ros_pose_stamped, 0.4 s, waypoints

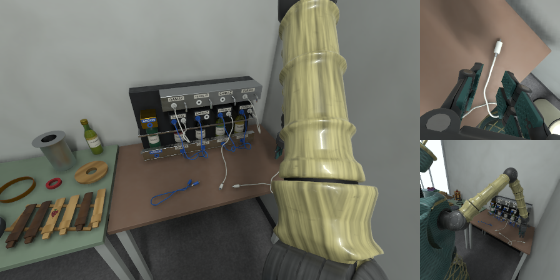R 399 -812 118, -1 -9 -100, -100 2 1, 34. Base. Head -42 37. Camera 116 -59 762, 59 -53 -60, -67 -74 0
pose: {position: {x: 0.3992, y: -0.8120, z: 0.1176}, orientation: {x: 0.700, y: -0.713, z: 0.029, w: 0.035}}
gripper: {position: 0.0343}
base: {forward: 0.0000, left: 0.0000, turn_left: 0.000}
head: {pan: -0.734, tilt: 0.646}

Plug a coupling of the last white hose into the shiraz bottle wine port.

pose: {position: {x: 0.3814, y: -0.8606, z: 0.0716}, orientation: {x: 0.691, y: -0.722, z: 0.028, w: 0.033}}
head: {pan: -0.732, tilt: 0.646}
